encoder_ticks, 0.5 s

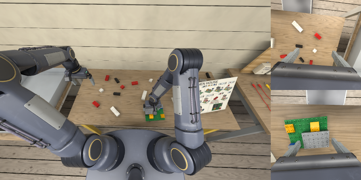R joints -21 58 -15 118 -38 11 44, 371 -118 57, 0 0 -100, -10 100 0, 105. L joints 1 18 -14 98 -17 60 -6, 437 345 307, 0 0 -100, 0 100 0, 110. Torso joints 574. Base. Camera 43 3 835, 55 1 -83, 2 -100 0
1811,2712,1879,3387,1620,2179,2552,105,2059,2254,1884,3163,1851,2735,1974,110,574,0,0,2048

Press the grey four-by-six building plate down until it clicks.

1833,2705,1875,3390,1611,2176,2535,65,2059,2254,1884,3163,1851,2735,1974,110,574,0,0,2048
